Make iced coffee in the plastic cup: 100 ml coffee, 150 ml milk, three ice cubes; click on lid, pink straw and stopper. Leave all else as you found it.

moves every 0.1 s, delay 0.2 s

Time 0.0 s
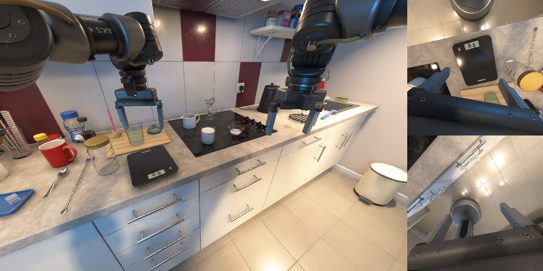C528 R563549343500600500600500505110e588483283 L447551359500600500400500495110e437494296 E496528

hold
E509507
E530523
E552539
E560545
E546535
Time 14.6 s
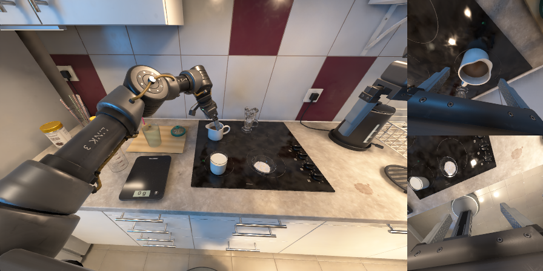C539 R585545302500600500598500480110e611478243 L512606404531594514458500591110e460534335 E511539

L509528504
L512535506
L512535506
L510528505
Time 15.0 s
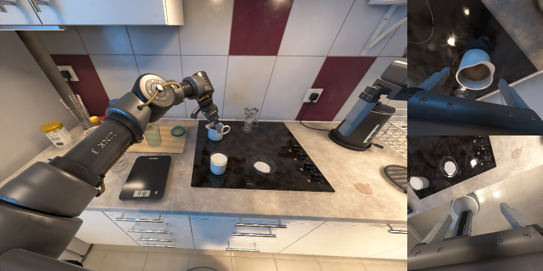C539 R585545302500600500598500480110e611478243 L515616406531594514458500591110e465543335 E511539

L507518503
L504512502
hold
hold
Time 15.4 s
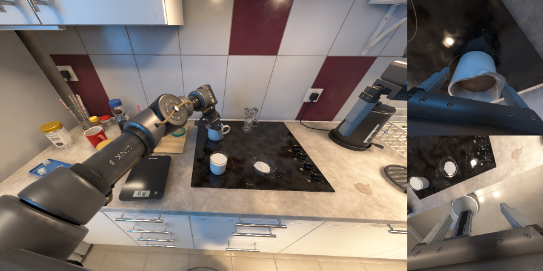C539 R585545302500600500598500480110e610478243 L518623407531594514458500591110e471552333 E511539

hold
L500500500
hold
L500500500500500500464
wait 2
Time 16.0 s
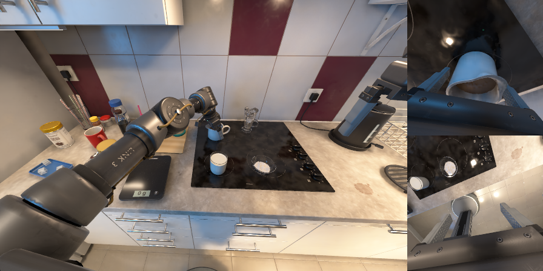C539 R585545302500600500598500480110e611478243 L518624407531594514458500591106e472553333 E511539

hold
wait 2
L500496500
L500490500
L497479500500499499500
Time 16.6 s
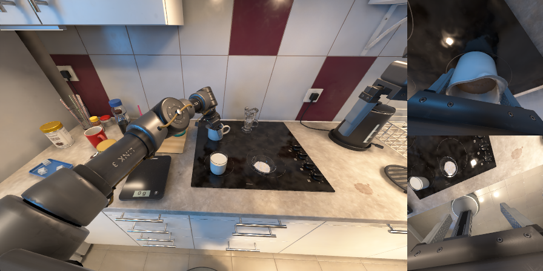C539 R585545302500600500598500480110e611478243 L518624407531594514458500591086e472553333 E511539

L493468499501498499500
L480464497501496498500
L464469495501494497500e442457511
L451476494501492496500e423461511
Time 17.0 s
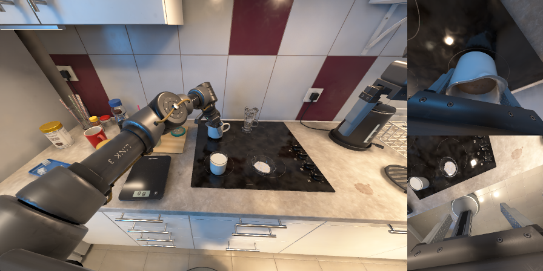C539 R585545302500600500598500480110e610478242 L516616407531594515456500590086e466544334 E511539

L446480493501492495500e421471507
L445482493501491495500e425479501
L445482492501491495500e430485497
L446483492501491496500e435488492
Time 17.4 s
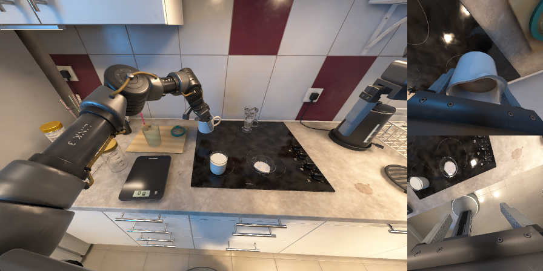C539 R585544302500600500598500480110e611478242 L496607405534591521446501584086e437532337 E511539

L446483492501491496500e439490488
L446484493501491495500e442492485
L445485493501491495500e445494483
L448485494501492496500
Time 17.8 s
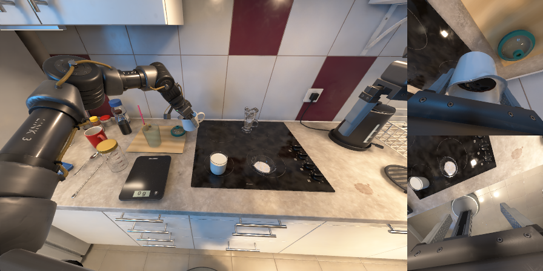C539 R585544302500600500598500480110e610478242 L477601403536589526437503578086e412528334 E511539

L455486494501493497500
L465488495501494497500
L476492496500496498500
L485494498500497499500
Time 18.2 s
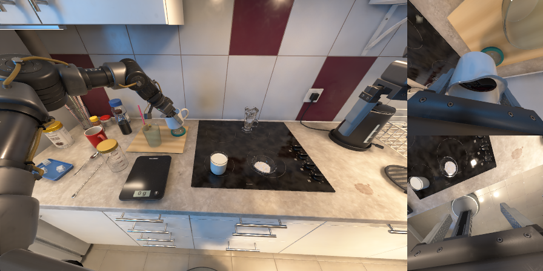C539 R585544302500600500598500480110e611478243 L457596401538587532429506570086e395527327 E511539

L493496499
hold
hold
hold
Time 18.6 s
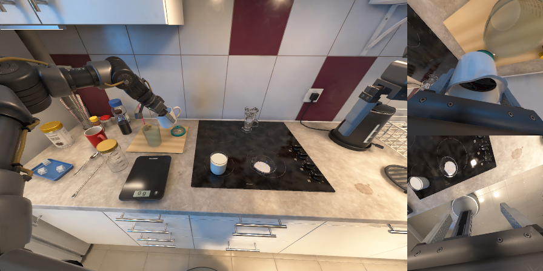C539 R585544302500600500598500480110e611478242 L453595400538586533427506568086e392527325 E511539

hold
L500498499
hold
hold
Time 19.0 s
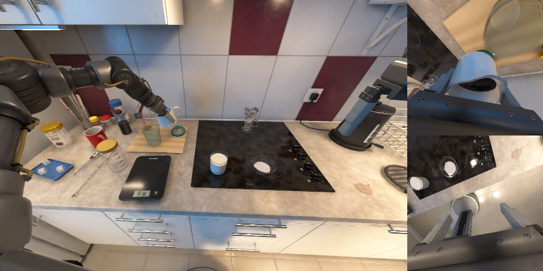C539 R585544302500600500598500480110e611478242 L453595400538586533427506568086e392527325 E511539

hold
hold
hold
L500498499
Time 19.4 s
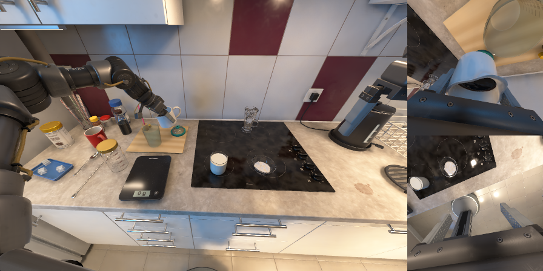C539 R585544302500600500598500480110e611478242 L453595400538586533427506568086e392527325 E511539

hold
hold
hold
hold
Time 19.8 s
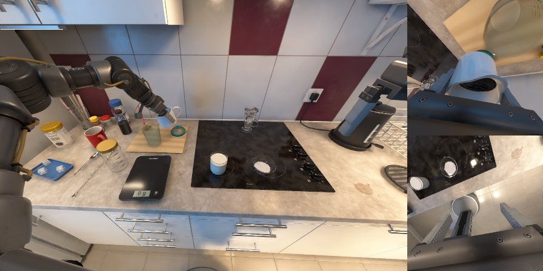C539 R585544302500600500598500480110e611478242 L453595400538586533427506568086e392527325 E511539

hold
hold
L500496498501500497500
L499494498503500495500
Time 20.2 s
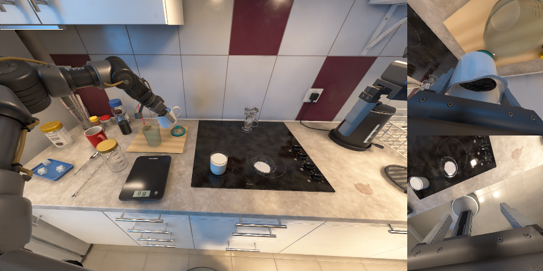C539 R585544302500600500598500480110e611478242 L453595400538586533427506568086e392527325 E511539

L497492497505500492500
L495492497506500490500
L496495497506501487500
L497498498507501485500
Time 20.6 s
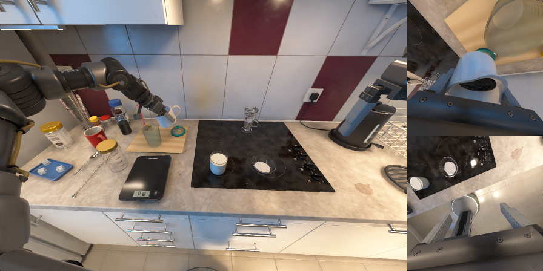C539 R585545302500600500598500480110e610478242 L452593400544582536427509568086e384530322 E511539

L499501499508500485500e474521486
L500501500508500485500
L501500499508500485500
L500499499508500485500
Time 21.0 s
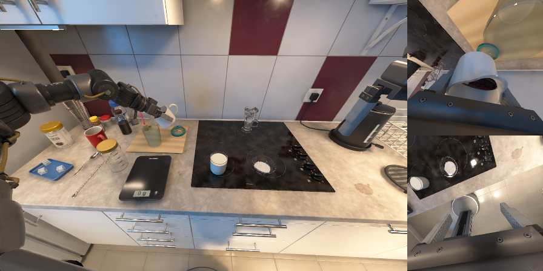C539 R585544302500600500598500480110e611478242 L452593399560567544431517570086e374538317 E511539

L500498499507500486500
L499497499506500489500
L499497499504500493500
L500496499503500495500
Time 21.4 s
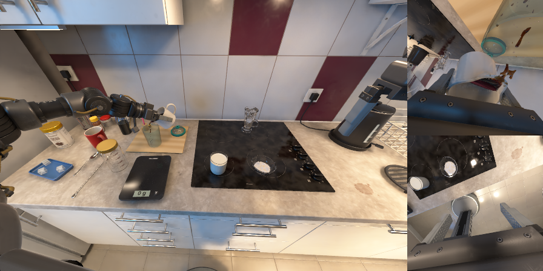C539 R585544302500600500598500480110e611478242 L451594400570552549434522572086e368547313 E511539

L500497499502500496500
L500498499502500497500
L500499499501500497500
L500498499501500497500
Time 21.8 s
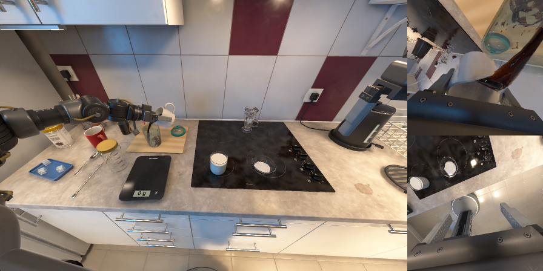C539 R585545302500600500598500480110e611478243 L451593399573545551435524572086e366549311 E511539

L499498499502500497500
L499497499502500496500
L499497499502500496500
L500497499502500496500
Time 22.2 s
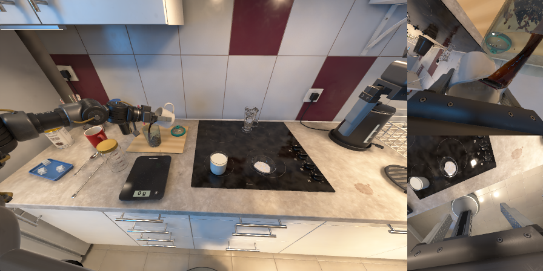C539 R585545302500600500598500480110e611478242 L451593399575541552436525573086e365551310 E511539

L500498499502500497500
L500498499502500497500
L499498499502500497500
L499498499502500497500
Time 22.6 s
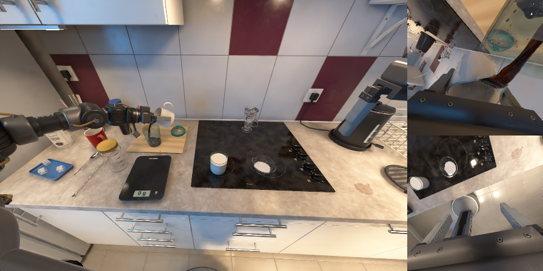C539 R585544302500600500598500480110e611478242 L451592399577537553437526573086e364553309 E511539

L500499499500500500500
L501501499497500505500
L503501500494500511500
L503502501492500515500
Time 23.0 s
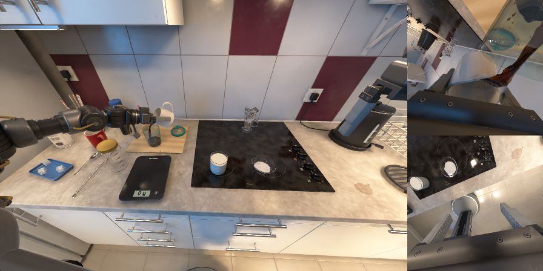C539 R585544302500600500598500480110e611478242 L451592399577537552437526573086e364553309 E511539

L503502501491500517500
L501501500491500517500
L500499499493500514500
L499498499496500509500
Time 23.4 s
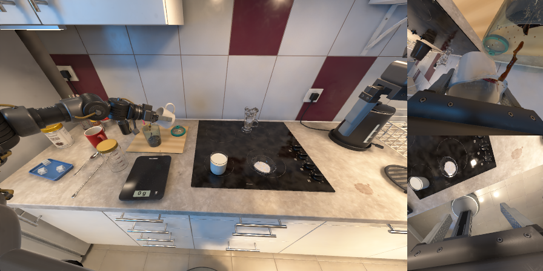C539 R585545302500600500598500480110e611478242 L452594400567557547433520571086e370544314 E511539

L499499499498500504500
hold
hold
hold
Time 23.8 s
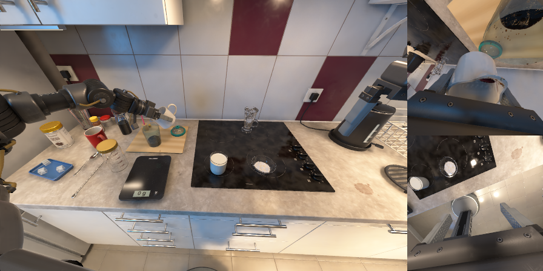C539 R585545302500600500598500480110e611478243 L451594399562565545431518570086e373541316 E511539

hold
hold
L508501500500501502500e507495505
L517504501499503504500e515492511
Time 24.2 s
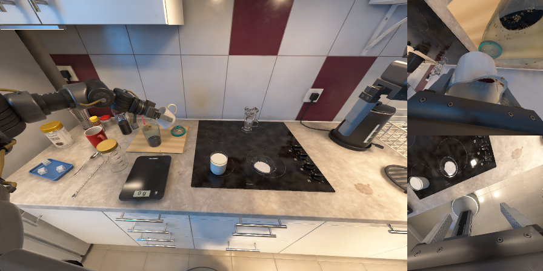C539 R585545302500600500598500480110e611478242 L451594399562565545431518570086e373541316 E511539

L533509503498505507500e531490522
L546515505497507510500e546489530
L558518506497509512500
L562519507496510513500
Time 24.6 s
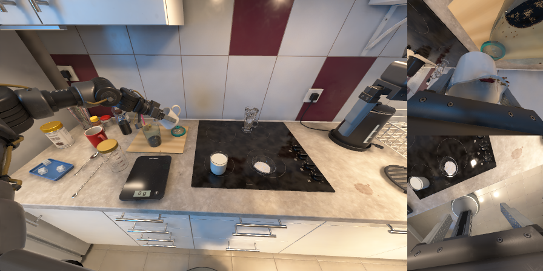C539 R585544302500600500598500480110e611478243 L460596400560569540433515573086e384537324 E511539

L563520507496510514500
L563519507496510514500
L563519506497509514500e592497520
L562519506497509514500e598502512
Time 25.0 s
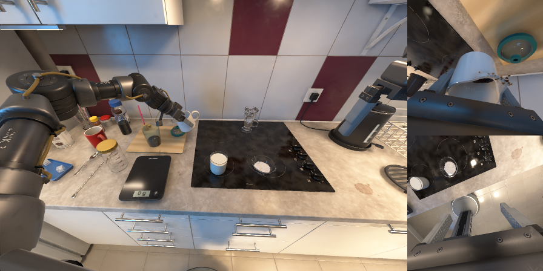C539 R585544302500600500598500480110e611478242 L486605404549582528443507582086e413535336 E511539

L559518507497509514500e603509503
L554518507497509513500e604522495
L543518505498507510500e592531487
L532518504499505507500e573537484
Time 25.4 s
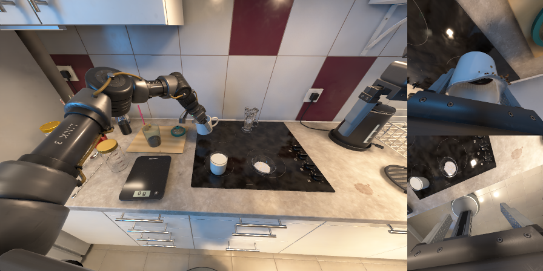C539 R585545302500600500598500480110e610478242 L509614406536592518453502588086e451539338 E511539

L518518503e543532489
L507517502500501501500e518523494
L500513501
L498509500
